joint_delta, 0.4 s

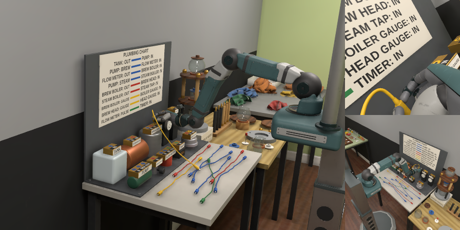R joints 6 73 87 -59 79, 788 -37 178, 82 51 -24, 54 -84 4, 2, tips 19 34 107, 20 57 107, 6 46 62. Torso joints 779. Base. Camera -194 1718 777, 43 -86 -27, -89 -46 6

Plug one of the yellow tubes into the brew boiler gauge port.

R501501498508499498t501508497i501490493m500500500 B500500500
